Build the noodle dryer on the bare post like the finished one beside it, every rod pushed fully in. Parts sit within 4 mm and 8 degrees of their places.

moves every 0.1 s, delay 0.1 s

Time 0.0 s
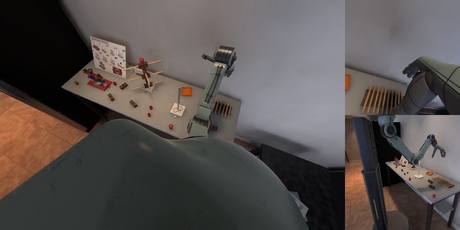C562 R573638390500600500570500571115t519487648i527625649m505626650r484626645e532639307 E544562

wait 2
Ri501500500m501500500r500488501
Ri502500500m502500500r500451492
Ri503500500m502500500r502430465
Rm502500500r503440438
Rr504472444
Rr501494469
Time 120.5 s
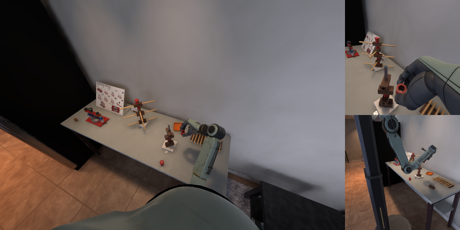C546 R516664372450587502485489598021t519536649i531575650m508576650r486552567e519663273 E523546

R453471531499488497500
R459479528496489496500
R467490523494491496500
R480501515495495497500
R491508507497498499500
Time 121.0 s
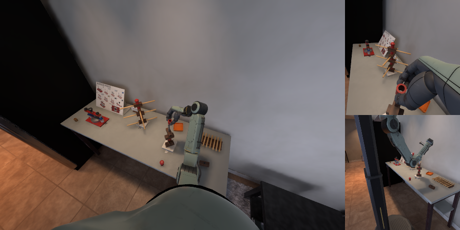C546 R494653386458590486465498593021t519536649i531575650m508576650r486552567e517653296 E523546

R498506502t502511497i499495499m499495498
R500502500500500500500t502509498i499496499
R501500499
hold
R500501500m500496499
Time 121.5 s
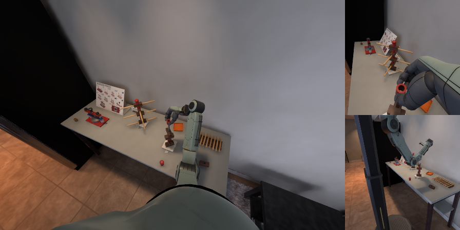C546 R493655387458589484464500593021t520536649i531575650m507576650r486552567e516652298 E523546

R501505500502500501500
R502509499504500502500
R501511499
R500511500501500501500
R500512500
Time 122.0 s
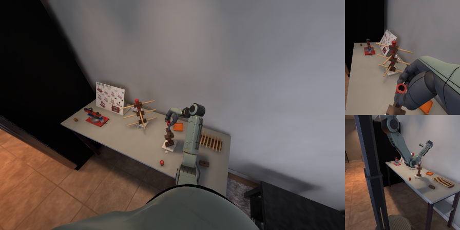C546 R493660387457589487463496593021t520536649i531575650m508576650r486552567e516654295 E523546

R501511500
R501507500t500509497
hold
hold
hold
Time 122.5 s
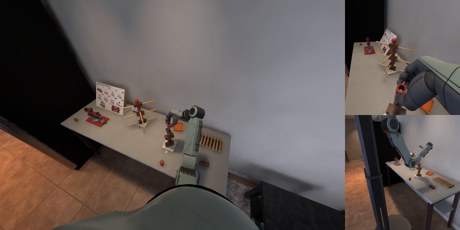C546 R494663387456589487464496593021t519536648i531575650m508576650r486552567e515655293 E523546

R500513500
R500525500t500507499i499496499m500497499
R500531500t500502500i500499500m500499500
R500530500t500499500i500501500m500501500
R500523500
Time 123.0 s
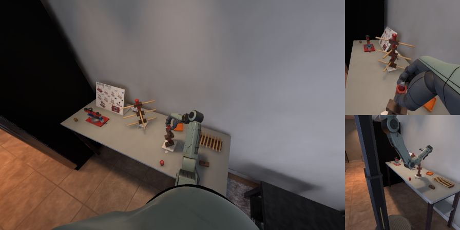C546 R493676387456589487463496593023t519535649i531576650m508577651r486552567e514657289 E523546

R500514500i500501500m500501500
R500507500t500499500i500501500m500501500
Rt500497500i500503500m500503500
Rt500492500i500508500m500508500r500498504
Rm500510499r500498506
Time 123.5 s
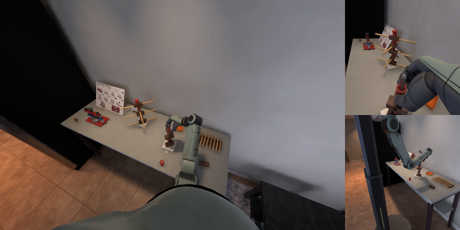C546 R493680387456589487464496593030t519531649i531580650m508581650r486552568e514658288 E523546

Rt501496500m501509499r500499506
R501499500t500501500i500500499m501500500r500499507
R508494502t500499500i500502499m501500500r500499506
R518486505t500497500i500504500m500501500r500498505
R528487503502503501500t500496500r500499503
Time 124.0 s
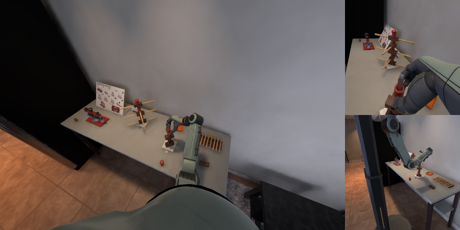C546 R497677388456589487464495593041t519526648i531586650m509587650r486549578e516657290 E523546

R535496497505506502500
R542508487505508501500
R549517478503509499500
R552523473501510498500
R552527470500510497500
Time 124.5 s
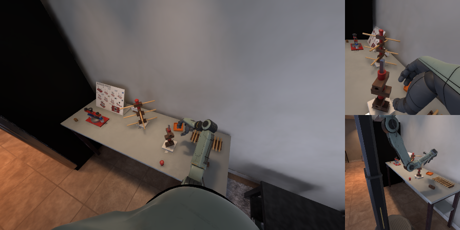C546 R518680382455589499476489597046t519524648i531588650m508589650r486548579e520660282 E523546

R551528468498510497500
R549528467497510497500
R547528466497510496500
R547530465497510496500
R546531464497511496500
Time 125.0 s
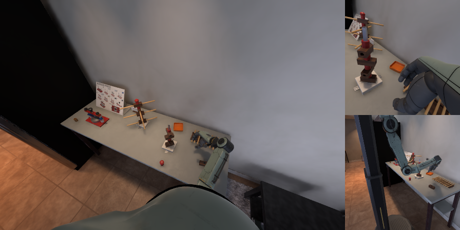C546 R545696364460592505495493600046t519524648i531588650m508589650r486548579e522664267 E523546

R546532465496511496500
R544533465496511495500
R543535466496512495500
R535534469496511495500
R527532475497508495500
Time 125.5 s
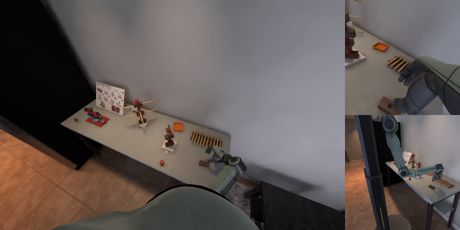C546 R571715343468595507518499598046t519524648i531588650m508589650r486548579e520667256 E523546

R515528485498505497500
R504523494
R499514500499501499500
hold
R499500500
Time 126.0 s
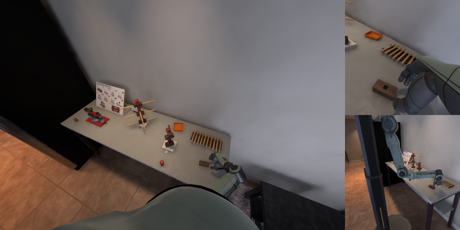C546 R575725339471595507523500597046t519524648i531588650m508589650r486548579e520667255 E523546

R499500500500500499500
R500500500
R500500500
R497506502
R493514505
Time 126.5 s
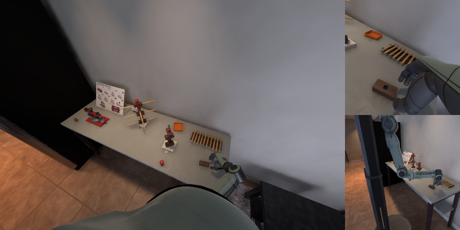C546 R574726340472596507523500597046t519524648i531588650m508589650r486548579e519667255 E523546

R491518505
R490519504t500501500i500499500
R490518503t500505500i500495500m500496500
R492515502
R496509501t500505500i500495500m500495500
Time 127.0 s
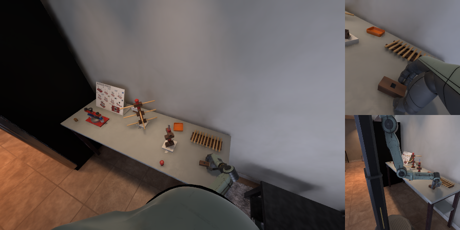C546 R569736342472596507523500597039t519527648i531584650m508586650r486548579e517667254 E523546

Rt500504500i500495500m500495500
R500500500t500503500i500495500
Rt500503500i500494500m500495500
Rt500504500i500499500m500495500
Rt500499500
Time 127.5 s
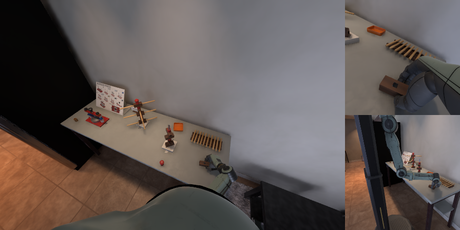C546 R569737342472596507523500597030t519531649i531579650m508580650r486548579e517667254 E523546

Rt500502500i499497500m500499500
Rt501510497i499492498m500497498r500500498
Rt502520495i499489497m499493497r500500496
R500492501t502523493i499489496m499491496
R501480502500499500500t502522494r500500496
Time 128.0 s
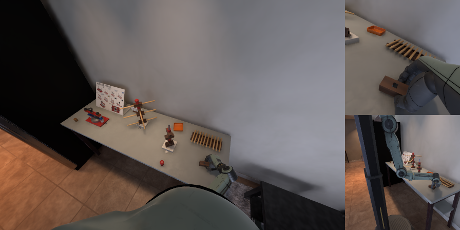C546 R569737342472596507523500597027t519532648i531577650m508578649r486548577e517667254 E523546

R494468508501496502500i498489497m500491497r500500497
R483460516501493503500i498488497r500500497
R473456522501491504500r500501497
R468455524502490504500
R465454523502489504500r500501497
